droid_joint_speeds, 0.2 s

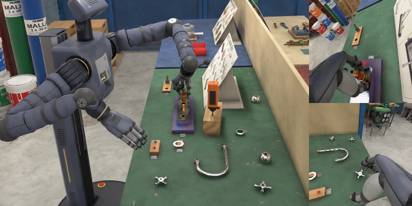R joints 127 113 -109 125 85 -65 48, 410 -425 173, 20 46 -86, 92 -40 0, 70, tips 15 4 125, 21 89 125, 4 89 125, -13 89 121, -27 90 109. L joints 102 24 -113 95 109 -107 -159, 463 175 67, 7 4 -100, 69 -73 2, 38, tips 15 -22 124, 24 -69 124, 3 -80 125, -10 -42 60, -22 -40 55. Torso joints 656. Base. Camera 825 -1474 838, -27 86 -43, 96 28 -6

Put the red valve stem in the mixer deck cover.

[-0.01, -0.03, -0.02, -0.01, -0.02, 0.02, 0.02, 0.27, 0.000, 0.000, 0.000, 0.000, 0.000, 0.000, 0.000, 0.000, 0.000, 0.000, 0.000, 0.000, 0.000, 0.000, 0.000, -0.15, 0.14, 0.08, -0.49, 0.66, 0.12, 1.16, 0.52, 0.000, 0.000, 0.000, -0.005, -0.011, 0.002, 0.009, 0.019, 0.000, 0.000, 0.004, 0.012, 0.003, 0.006, 0.017, 0.002, 0.000, 0.000, 0.00]
